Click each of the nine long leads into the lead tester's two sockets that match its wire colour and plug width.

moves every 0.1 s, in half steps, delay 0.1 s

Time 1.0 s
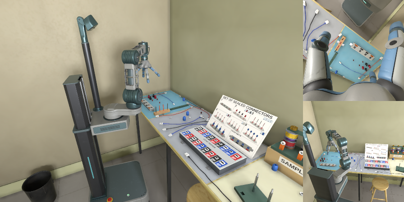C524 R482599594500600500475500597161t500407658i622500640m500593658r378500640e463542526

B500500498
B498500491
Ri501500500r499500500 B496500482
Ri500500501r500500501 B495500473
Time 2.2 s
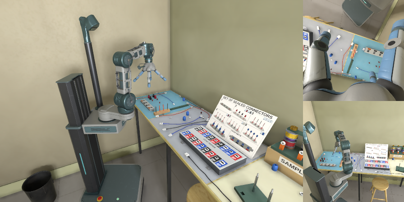C524 R492599561500600500511500599161t500407658i624500638m500593658r376500638e450542504

B484501422
B484501420
B484501419
B484502419
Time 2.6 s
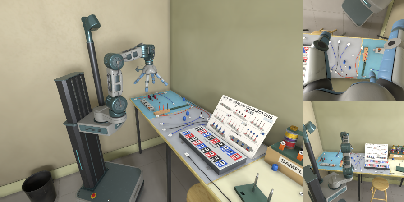C524 R492599538500600500534500594161t500407658i624500638m500593658r376500638e438542493

B483502420
B484501422
B485501426
B485501429
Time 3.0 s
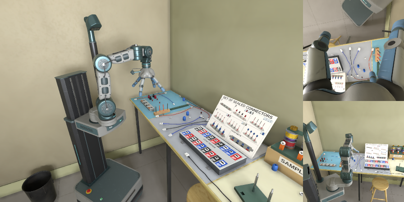C524 R486599515500600500556500583161t500407658i624500638m500593658r376500638e423542485

B486501434
B488501439
B489501445
B490501452
